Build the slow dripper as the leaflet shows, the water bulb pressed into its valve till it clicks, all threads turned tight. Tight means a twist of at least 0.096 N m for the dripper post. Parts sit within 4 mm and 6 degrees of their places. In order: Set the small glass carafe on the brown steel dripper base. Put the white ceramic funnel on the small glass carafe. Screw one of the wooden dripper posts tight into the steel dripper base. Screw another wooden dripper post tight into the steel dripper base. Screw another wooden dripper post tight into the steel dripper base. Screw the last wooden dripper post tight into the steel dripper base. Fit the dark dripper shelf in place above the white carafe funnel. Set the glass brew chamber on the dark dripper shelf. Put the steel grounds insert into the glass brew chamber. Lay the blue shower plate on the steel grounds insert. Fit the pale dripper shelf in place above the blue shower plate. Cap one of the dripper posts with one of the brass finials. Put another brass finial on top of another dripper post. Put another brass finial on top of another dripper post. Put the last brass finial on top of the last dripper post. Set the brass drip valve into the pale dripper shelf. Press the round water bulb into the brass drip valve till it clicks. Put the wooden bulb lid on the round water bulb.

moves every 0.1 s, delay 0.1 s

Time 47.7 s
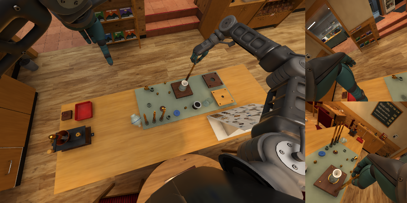C567 R574631377501600500401501487003t515536624i524555625m506555625r490542557e622573302 L462559320500600500551500414096t515512623i521394624m504394625r487393622e412538236 E469567

R501500499501549500500
R501500499501546500500m500492496r500501499
R501500499500542500500
R501500499500539500500
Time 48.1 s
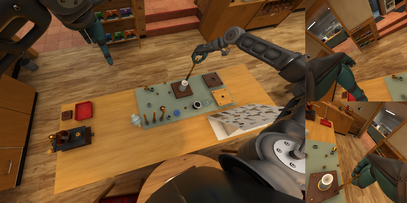C567 R575631377500600500416500554003t515537624i524555625m506556626r490543556e634569289 L462559320500600500551500414096t515512623i521394624m504394625r487393622e413538236 E469567

R501500499501537500500
R501500499501536500500
R500500499500536500500
R500500499500536500500
